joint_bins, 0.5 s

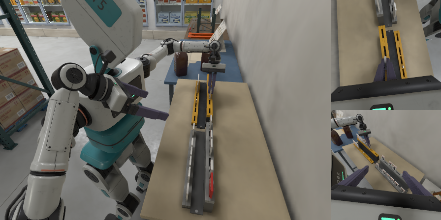R joints 89 46 -27 136 -74 89 39, 310 -67 385, 40 68 -61, 85 -53 -3, 128. L joints 81 94 -74 95 -68 91 -71, 372 475 135, 10 -35 -93, -96 -29 0, 6. Torso joints 366. Base. Camera 575 -461 734, -38 68 -62, 89 46 -3

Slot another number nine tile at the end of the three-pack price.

128 128 128 128 128 128 128 255 128 129 128 128 128 128 128 59 128 128 128 128
